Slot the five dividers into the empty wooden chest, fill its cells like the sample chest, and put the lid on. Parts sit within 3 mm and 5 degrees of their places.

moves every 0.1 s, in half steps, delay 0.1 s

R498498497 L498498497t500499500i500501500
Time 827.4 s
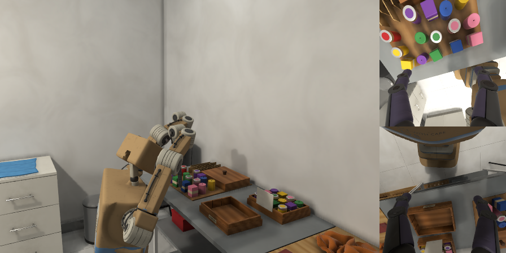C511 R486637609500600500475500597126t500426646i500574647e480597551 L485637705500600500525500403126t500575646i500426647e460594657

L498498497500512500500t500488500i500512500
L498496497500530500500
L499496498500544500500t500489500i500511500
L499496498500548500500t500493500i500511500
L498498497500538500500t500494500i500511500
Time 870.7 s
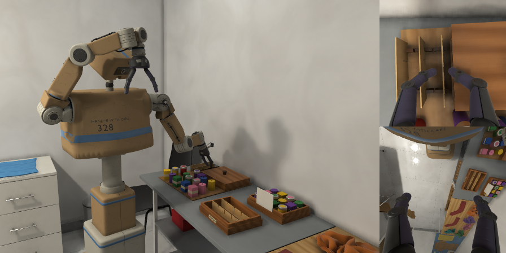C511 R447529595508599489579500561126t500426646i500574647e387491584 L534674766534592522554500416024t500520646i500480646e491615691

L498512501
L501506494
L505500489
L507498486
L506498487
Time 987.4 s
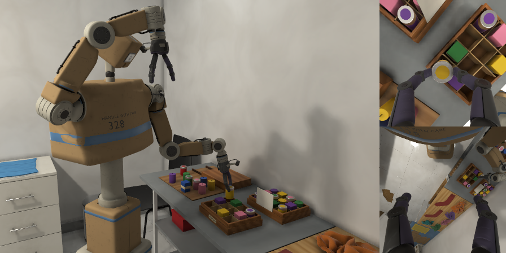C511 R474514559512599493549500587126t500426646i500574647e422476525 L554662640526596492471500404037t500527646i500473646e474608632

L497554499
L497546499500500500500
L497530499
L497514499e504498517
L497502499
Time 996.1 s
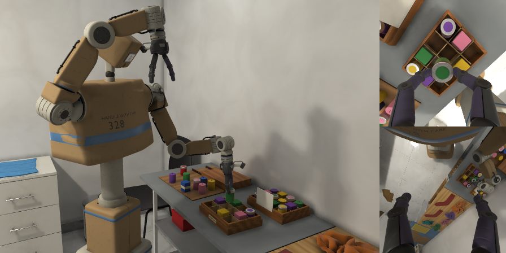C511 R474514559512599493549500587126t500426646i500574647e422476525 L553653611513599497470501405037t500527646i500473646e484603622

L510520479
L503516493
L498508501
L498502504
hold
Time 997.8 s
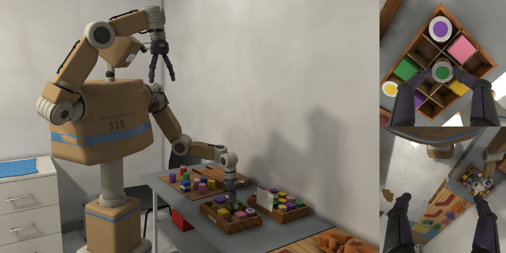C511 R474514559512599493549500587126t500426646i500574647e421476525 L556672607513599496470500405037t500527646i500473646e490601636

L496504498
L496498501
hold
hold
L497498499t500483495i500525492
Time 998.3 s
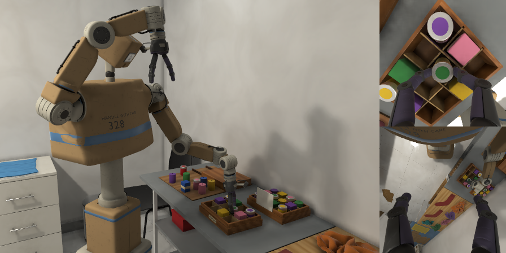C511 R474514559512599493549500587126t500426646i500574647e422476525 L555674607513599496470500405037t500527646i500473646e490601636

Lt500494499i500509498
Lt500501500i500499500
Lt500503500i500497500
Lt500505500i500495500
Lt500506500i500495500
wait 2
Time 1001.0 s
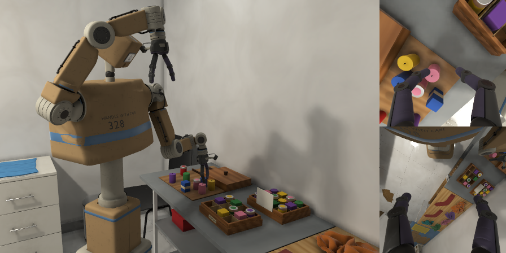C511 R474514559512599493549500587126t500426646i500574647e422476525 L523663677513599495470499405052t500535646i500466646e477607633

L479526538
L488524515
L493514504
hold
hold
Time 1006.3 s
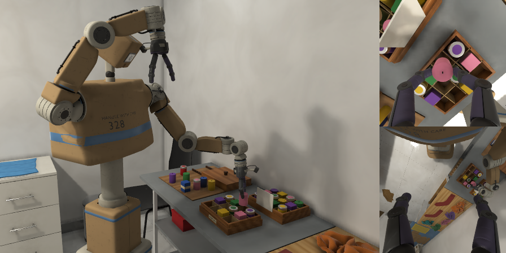C511 R474514559512599493549500587126t500426646i500574647e421476525 L568658614513599496470500405037t500527646i500473646e498596632

hold
hold
L496508498
L495522496
L496542498e511492517
L497554499e514488514
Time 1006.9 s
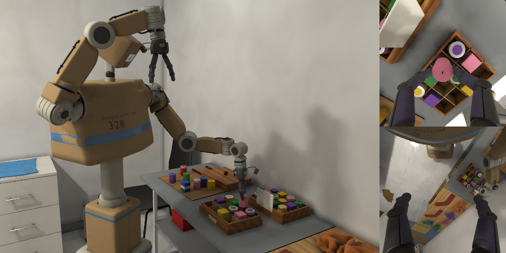C511 R474514559512599493549500587126t500426646i500574647e421476525 L568661614513599496470500405037t500527646i500473646e498596633

L497556502e515488509
L496548501499500498500
L496530501
L497512499
L497502499
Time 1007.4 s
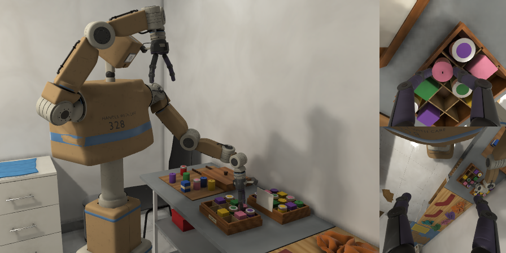C511 R474514559512599493549500587126t500426646i500574647e421476525 L568674614513599495470500405037t500527646i500473646e500594635

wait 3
Lt500489497i500517495
Lt500499500i500501500
Lt500502500i500498500
Lt500504500i500496500
Lt500506500i500494500
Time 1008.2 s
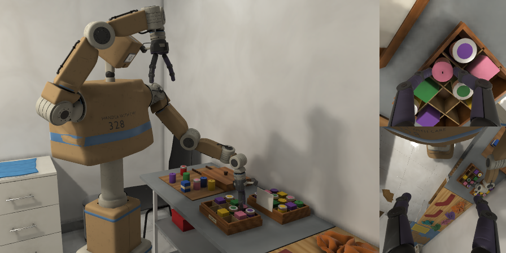C511 R474514559512599493549500587126t500426646i500574647e422476525 L569675614513599495470500405040t500528646i500472646e501594635

Lt500507500i500494500
Lt500505500i500496500
Lt500505500
L496490498t500505501
L495482496t500505501i500498501
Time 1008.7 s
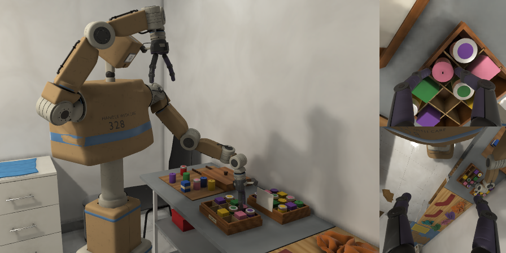C511 R474514559512599493549500587126t500426646i500574647e421476525 L569675614513599495470500405049t500533645i500467646e501594635

L493470497t500505501
L496460501t500499500
L489452512500498500500
L477444530499496498500i500501500
L460450555499494498500
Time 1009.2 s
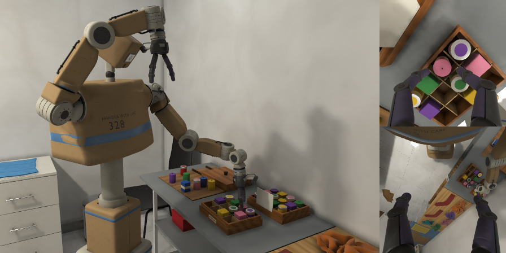C511 R474514559512599493549500587126t500426646i500574647e421476525 L568668614514599495470500405055t500536646i500465647e498596636

L445468577498492497500t500499500
L438484591499492496500
L436494595501492497500
L436498595501492497500e455518501
L435498593501492497500e462514497
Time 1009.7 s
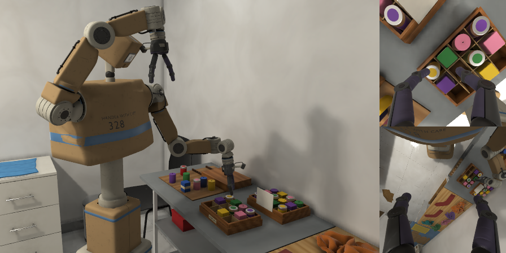C511 R474514559512599493549500587126t500426646i500574647e422476525 L555661634518598495476499403053t500535646i500465647e482605637

L436496592501492497500
L435496593501492497500
L435498593501492497500e484504479
L435496593501492497500e492502484
L436496592501492497500e506498494
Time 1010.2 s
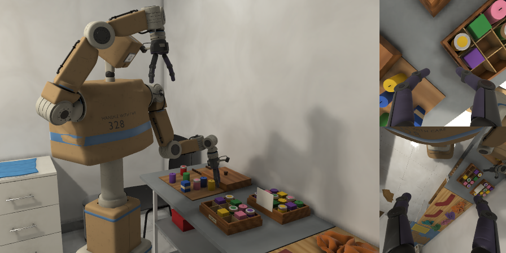C511 R474514559512599493549500587126t500426646i500574647e422476525 L539661659521598496483499401053t500535646i500465647e475607632

L436496595502492496500e512496504
L435496593502492496500e519496514
L435494593501492497500e523492528
L436498592501492497500e517492544
L437504594502492496500
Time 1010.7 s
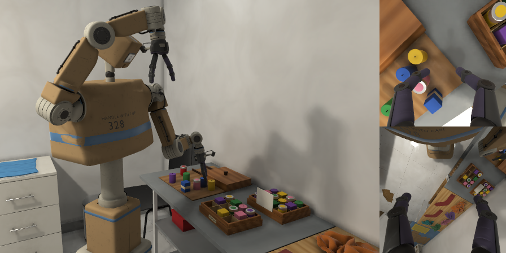C511 R474514559512599493549500587126t500426646i500574647e422476525 L523661683525597497490499400053t500535646i500465647e479606633

L446514579502494496500
L465522552501496497500
L477524527
L489518509500498500500
L496510501
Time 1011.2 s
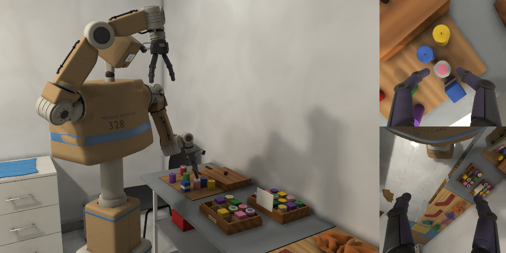C511 R474514559512599493549500587126t500426646i500574647e422476525 L512666700528596498495500400053t500535646i500465647e475607645

hold
L498498497
hold
hold
L499510498
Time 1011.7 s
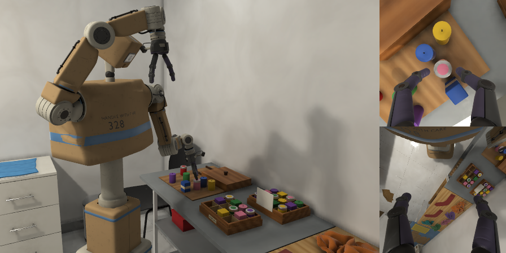C511 R474514559512599493549500587126t500426646i500574647e422476525 L512668700527596498496500400053t500535646i500465647e472607646

L499524498
L496530498
L496524498502500499500
L496512498
L497502499
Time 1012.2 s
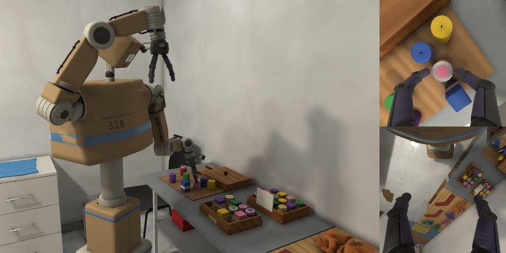C511 R474514559512599493549500587126t500426646i500574647e422476525 L512674700527596499496500400053t500535646i500465647e465609648

hold
hold
Lt500495500i500506500
hold
Lt500495500
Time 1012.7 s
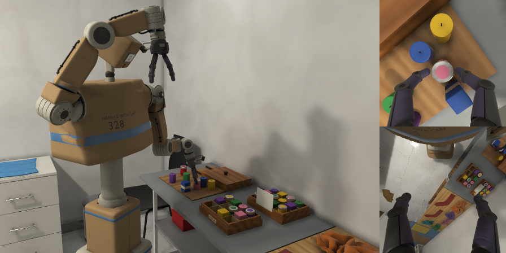C511 R474514559512599493549500587126t500426646i500574647e422476525 L512675700528596499496500400049t500533646i500468647e464609648

Lt500495500i500506500
Lt500495500i500506500
Lt500499500i500502500
Lt500492498i500513496
Lt500483495i500525491
Lt500477492i500533486
Lt500477492e511500488
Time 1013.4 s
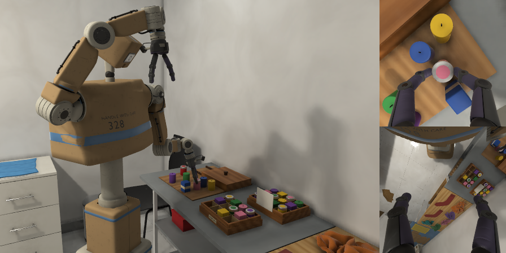C511 R474514559512599493549500587126t500426646i500574647e422476525 L512674700528596499496500400039t500528646i500473647e464609648

Lt500477492i500533487e523500473
Le528500467
Le525498469
Le521498474
Le517498479
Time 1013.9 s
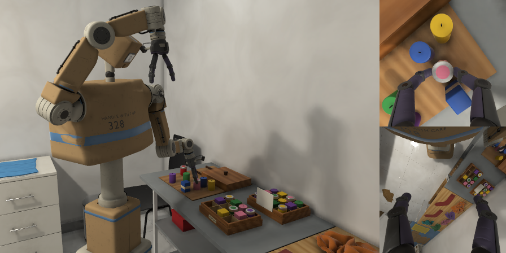C511 R474514559512599493549500587126t500426646i500574647e422476525 L512675700528596499496500400037t500527646i500473646e470609642

Le515498483
Le516496487
Le516494492
Le517494496
Le517494501
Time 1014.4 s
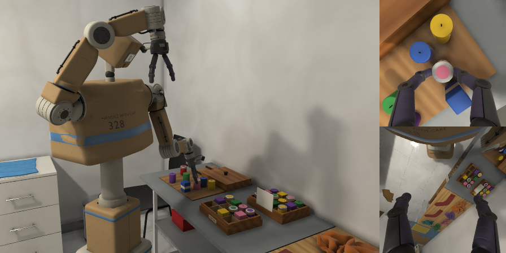C511 R474514559512599493549500587126t500426646i500574647e422476525 L512675700528596499496500400037t500527646i500473646e475607637

L497494499e519494504
L497474499e506498506
L497450499
L496422501
L496404498
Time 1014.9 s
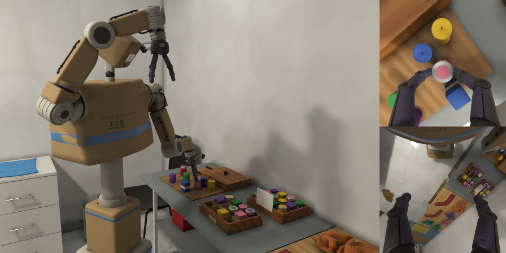C511 R474514559512599493549500587126t500426646i500574647e422476525 L512670700528596499496500400037t500527646i500473646e477607637

L503414476500502500500
L512436449500506500500
L519462423497508499500
L522480406497508499500
L524490395499508498500
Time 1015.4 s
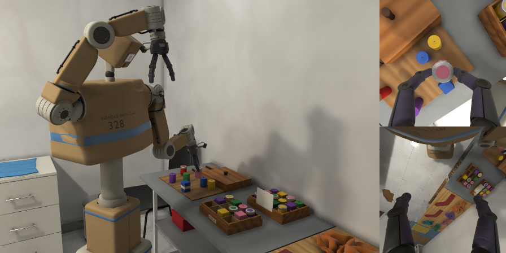C511 R474514559512599493549500587126t500426646i500574647e422476525 L514652691527596499492501400037t500527646i500473646e466609635

L526494394500508500500
L525496397499510498500
L526498394499510498500
L526496394499510498500
L527496399499508498500
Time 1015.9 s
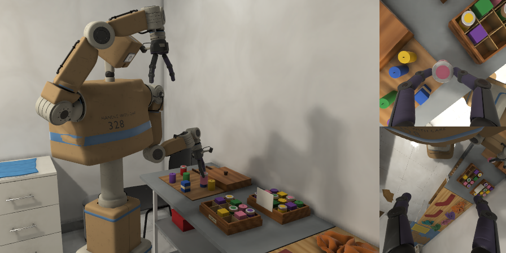C511 R474514559512599493549500587126t500426646i500574647e422476525 L522651664527596496485501401037t500527646i500473646e454610626

L527496396497508499500
L527496396497510499500
L525496397499510498500
L525496397499508498500
L527500396499508498500
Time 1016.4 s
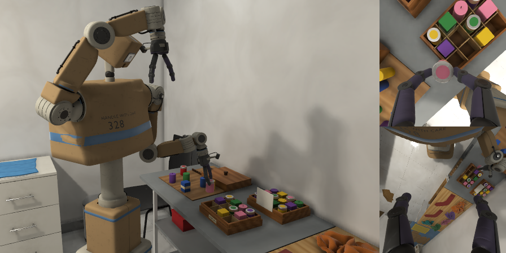C511 R474514559512599493549500587126t500426646i500574647e422476525 L529651637527596494477500403037t500527646i500473646e448610631

L528504400499510498500
L521514419499508498500
L514520448499506498500
L507518474
L501514490
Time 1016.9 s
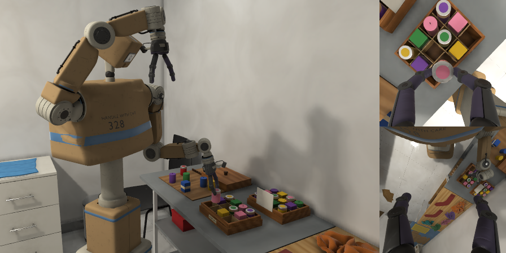C511 R474514559512599493549500587126t500426646i500574647e422476525 L535655615526596493471501404037t500527646i500473646e455611636

L497508499
L498504501
L498500501500500500500
hold
hold
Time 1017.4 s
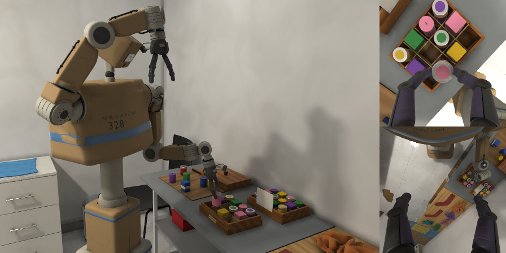C511 R474514559512599493549500587126t500426646i500574647e422476525 L535658613526596492470500405037t500527646i500473646e454611634

L500508500
L500522500500500500500
L499540498
L497552499
L497554499
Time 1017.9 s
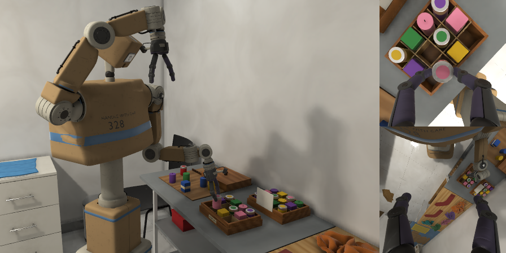C511 R474514559512599493549500587126t500426646i500574647e422476525 L535663613526596492470500405037t500527646i500473646e454611631

L497544499
L497530499
L496514501
L497504499
hold
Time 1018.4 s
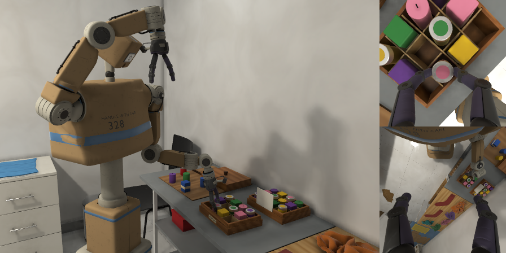C511 R474514559512599493549500587126t500426646i500574647e422476525 L535674613526596492470500405037t500527646i500473646e453610626

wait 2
Lt500488496i500517495
Lt500499500i500501500
Lt500502500i500498500
Lt500504500i500496500
Lt500506500i500494500
Lt500506500i500494500
Lt500503500i500496500
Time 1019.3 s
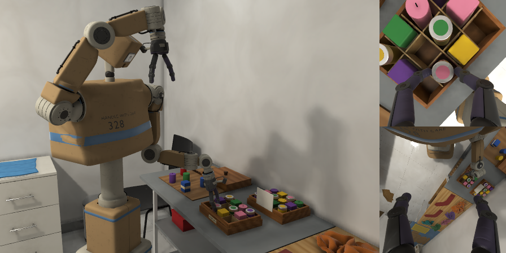C511 R474514559512599493549500587126t500426646i500574647e422476525 L535674613526596492470500405048t500533646i500468647e453610626

Li500499500
L497484499
L497462499
L499446513
L504444536499500503500
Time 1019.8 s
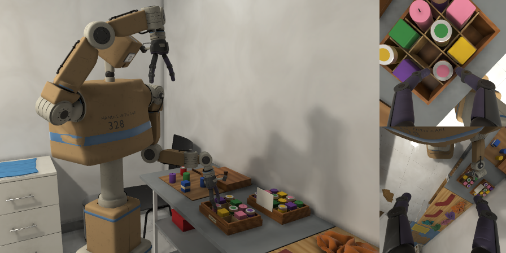C511 R474514559512599493549500587126t500426646i500574647e422476525 L535670613526596492470500405052t500535646i500466647e453610627

L510454563501500504500
L515470584502500506500
L515484598503500505500
L511492603503500505500
L507496605
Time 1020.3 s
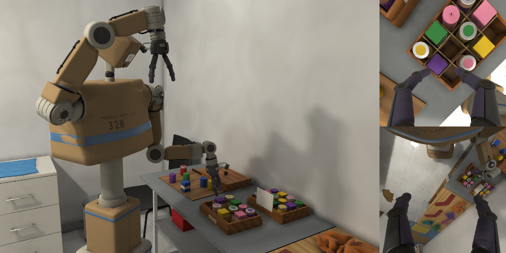C511 R474514559512599493549500587126t500426646i500574647e422476525 L539662633523597492470499405052t500535646i500466647e458610627

L504496608502500503500
L500496605503500505500
L497496605503500505500
L495496604503500505500
L492496604
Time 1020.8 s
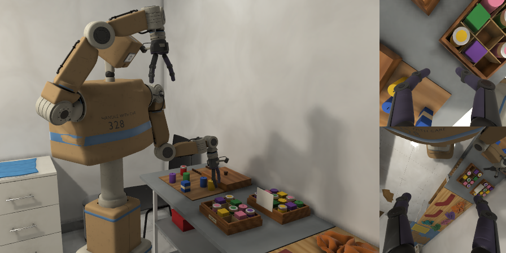C511 R474514559512599493549500587126t500426646i500574647e422476525 L540662661519598493470499405052t500535646i500466647e469609630

L488496606503498505500
L486496603
L483500605503500505500
L480504600
L480512585502500503500
